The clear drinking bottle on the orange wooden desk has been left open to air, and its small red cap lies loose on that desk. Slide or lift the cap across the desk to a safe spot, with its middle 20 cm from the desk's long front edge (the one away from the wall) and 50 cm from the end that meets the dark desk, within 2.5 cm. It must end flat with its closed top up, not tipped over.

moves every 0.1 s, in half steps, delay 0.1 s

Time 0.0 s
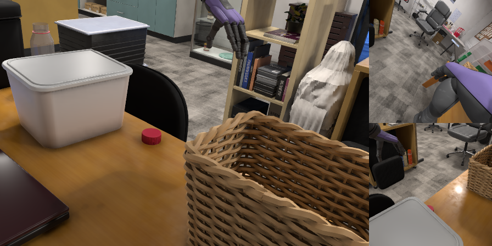C528 R536563489500600500577500436093t515490622i521603619m504605623r487605619l472601598e488530565

hold
B502500495
B508500483
B517500467
B526501451
B532502439
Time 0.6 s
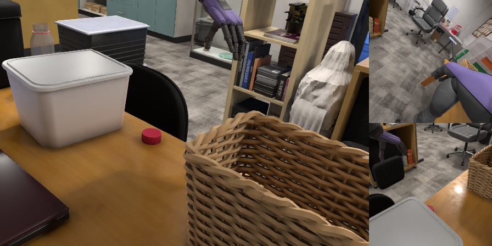C528 R534563483500600500573500431093t515490622i521603619m504605623r487605619l472601598e490530563

B536503430
B537505427
B536507428
B533508434
B528508443
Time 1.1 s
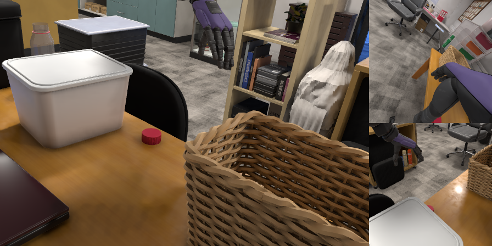C528 R526563464500600500554500416093t515490622i521603619m504605623r487605619l472601598e502530552

B521507457
B512505473
hold
hold
hold
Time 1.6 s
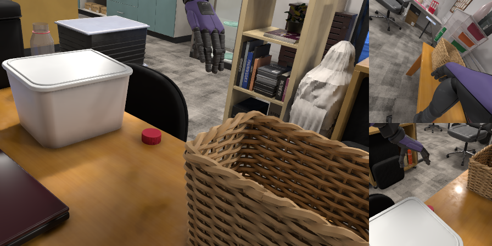C528 R521563457500600500544500410093t515490622i521603619m504605623r487605619l472601598e508530546

hold
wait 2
R500506500e500506500
R500520500e500520500
R500538500e501536502
R500552500e503544508
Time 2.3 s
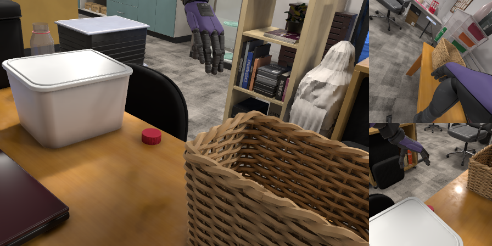C528 R521564457500600500544500410093t515490622i521603619m504605623r487605619l472601598e508531546

R500556500e505546511
R500548500e502544506
R500542500e500544500
R500536500e498544494
R500526500e495538489
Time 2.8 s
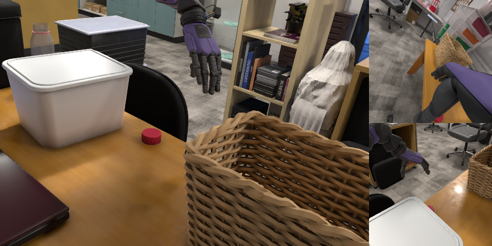C528 R521577457500600500544500410093t515490622i521603619m504605623r487605619l472601598e509543548

hold
hold
hold
hold
hold
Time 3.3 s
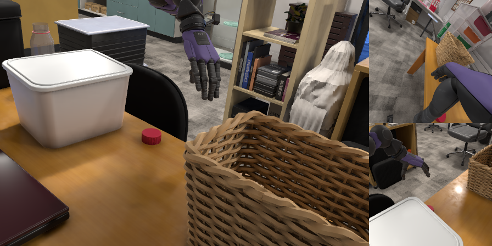C528 R521580457500600500544500410093t515490622i521603619m504605623r487605619l472601598e508547546

R485506491499506503500t500507500i500493502m500492500r500493500l500495503
R467514478499514506500t500512500i500489503m500488500r500488500l500492504
R451520467498522508500t500511500m500488500r500489500l500492504
R442522461496526509500t500504500i500494502m500495500r500497500l500497501
R439524460497526511500t500501500m500501500r500497500l501498501
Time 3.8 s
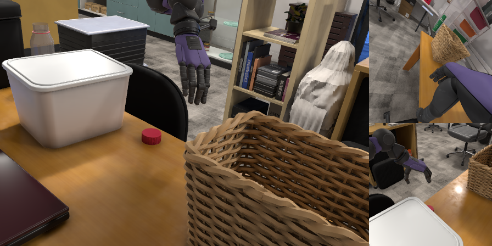C528 R515583453497600500536501407078t515501622i521594622m504594623r488594620l472594602e509547548

R440524462497526511500t500502500m500499500
R440524462497526511500
R443526465496528512500
R446528468497528514500
R456532471497528514500
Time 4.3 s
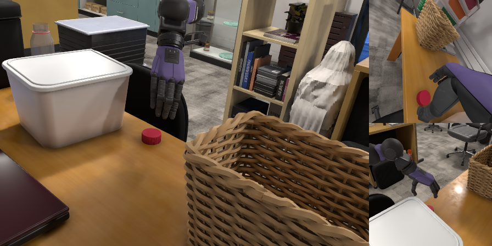C528 R499590442488599500511502401073t515503622i521591622m504592623r488592620l472592603e510548551

R462534474496526512500
R475532483497522511500
R489526493498516508500
R498516497499510506500
hold
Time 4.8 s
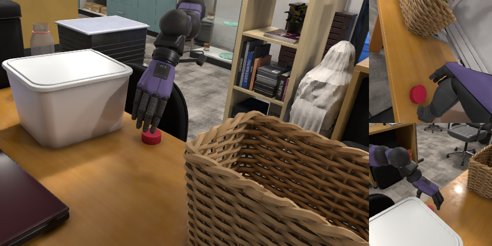C528 R492597438480598502493500400073t515504622i521591622m504592623r488592620l472592603e511547547

hold
hold
hold
R500520500
R500542500
R501550502
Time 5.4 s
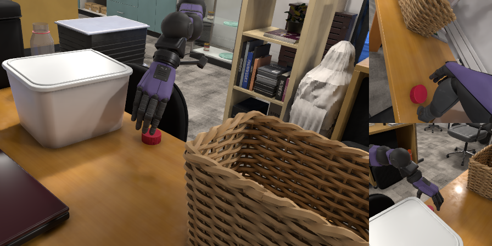C528 R492599438479598502492500400073t515504622i521591622m504592623r488592620l472592603e511547546

R502538499
R502522499
hold
hold
hold
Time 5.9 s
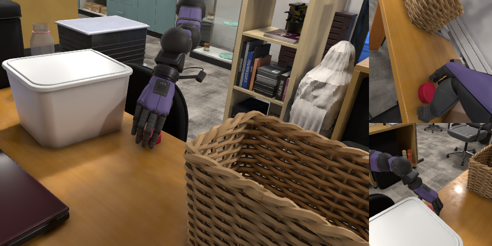C528 R492607438479598502492500400073t515504622i521591622m504592623r488592620l472592603e511547546

Rt500503500i500496501m500496500r500497500l500497501
Rt500511500i500488501m500488500r500489500l500490503
Rt500511500i500488500m500488500r500489500
Rt500509500i500491500m500488500r500489500l500493502
Rt500505500i500493500m500495500l500494502
Rt500504500i500495500m500495500r500494500l500493501
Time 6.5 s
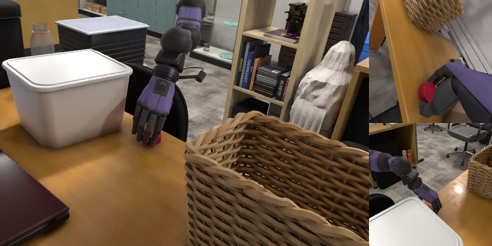C528 R492607438479598502492500400049t515514622i521578623m504578623r488580620l472582606e511547546

Rt500506500i500496500m500496500r500496500l500497501
Rt500498499i500495499m500499499r500493500l500493501
Rt501503499i500493499m500499499l500494501
Rt501506498m500498499
R500498500t501509499m500497500r500498500l500497500
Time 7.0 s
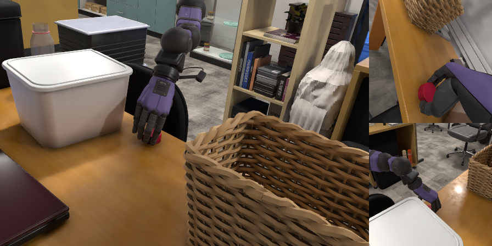C528 R492607438479598502492500400044t515515622i521573623m504574622r488570620l472573608e511547546

R500486500t500509499i499494500m500497500r500497500l500497500
R500474500i499493500m500497500l500497500
R500466500t500510498i499492499m500496499r500497500l500497500
R500468500i500492499
R500478500
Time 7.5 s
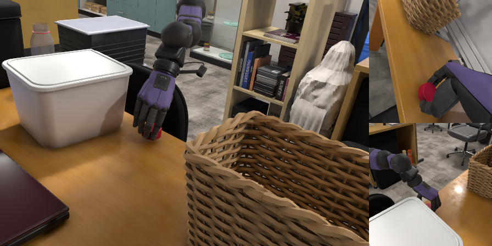C528 R492603438479598502492500400042t515516622i521573623m504573623r488566620l472568608e511547547

Rt501509499
hold
hold
R501500471
R501502442
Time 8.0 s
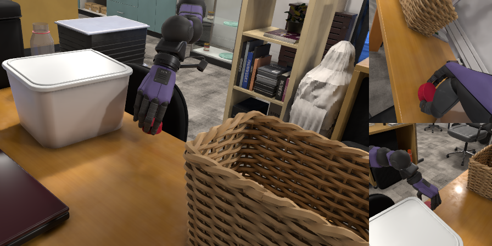C528 R492600438479598502492500400042t515516622i521572623m504573623r488565620l472566608e511547546

R502498406
R505500395
R505500384
R506500383498500501500
R506502385
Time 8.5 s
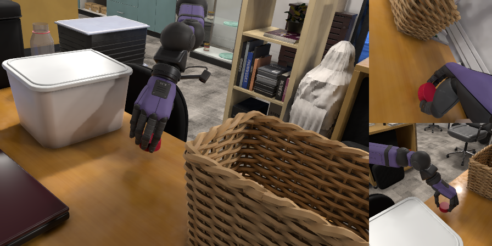C528 R493601416479598502492500400042t515516622i521572623m504573623r488565620l472566608e511543524

R505504388
R502516406
R501528431
R502536466500500500500
R500530486
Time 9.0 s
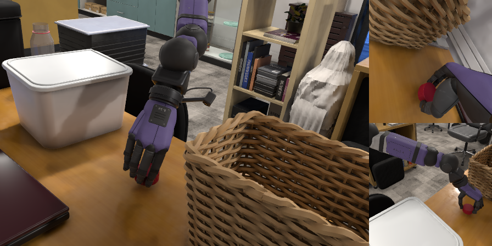C528 R494604391479598502492500400042t515516622i521572623m504573623r488565620l472566608e510527496

R502518499
hold
R499504503
hold
Rt501507499i500495499m500498500
R499502503t500502500i500498500m500499500
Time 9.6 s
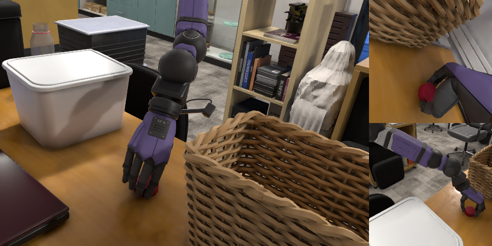C528 R494607389479598501491500400043t515515622i522573623m504573623r488565620l472566608e510522491

Rt500499500i500501500m500501500r500501500l500501500
R499500503t500498500i500502500m500502500r500503500l500503500
Rt500497500i500503500m500503500r500504500l500504500
R500498500t500495500i500504500m500504500r500505500l500505500
R501492497t500490500i500514500m500512500r500519500l501513498
R501476497t500484500i500520498m500519500r500522501l500522495
R501456502t500483500i500520497m500521500r500525500l499521494
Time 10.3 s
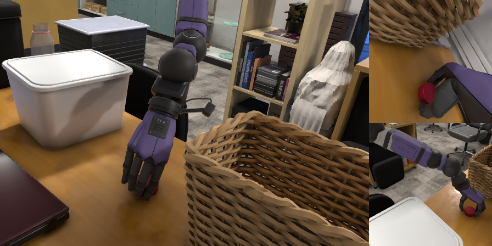C528 R494607389479598502491500400057t515508622i522580623m504580623r488575620l472574608e510523491

R502428511t500491500r500517499l500513495
R502408522l500508496
R503404543r500504499l500505497
R505410556l500502499
R506428558
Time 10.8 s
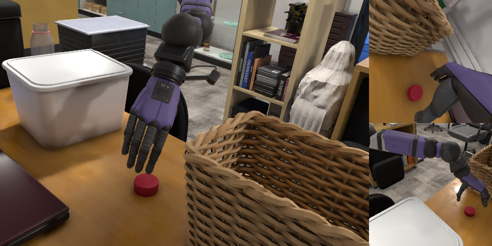C528 R495591392479598501492499400091t515494622i522600620m504600623r487601620l472597601e511531502

R505446546
R503470527
R500488512
hold
hold
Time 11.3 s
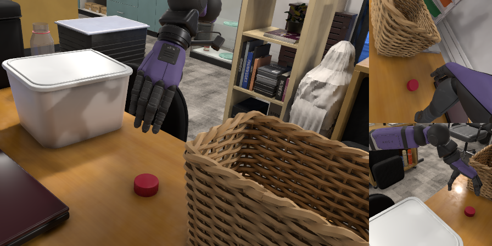C528 R496577403479598501491499400092t515494622i522600620m504601623r487601619l472598600e513536510

hold
hold
hold
hold
hold
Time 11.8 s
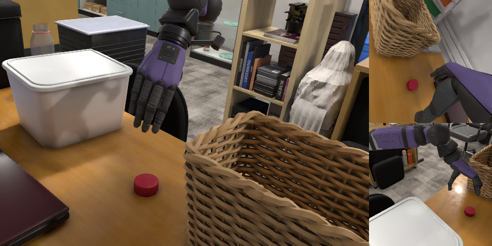C528 R496576403479598502491500400092t515494622i522600620m504601623r487601619l472598600e513536509

hold
hold
hold
hold
hold
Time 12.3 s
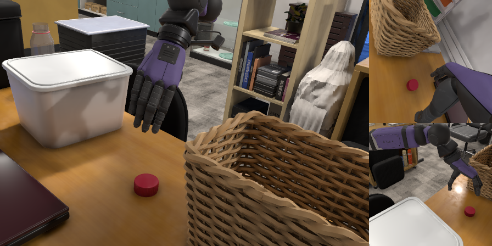C528 R496576403479598502491500400092t515494622i522600620m504601623r487601619l472598600e513536509

done
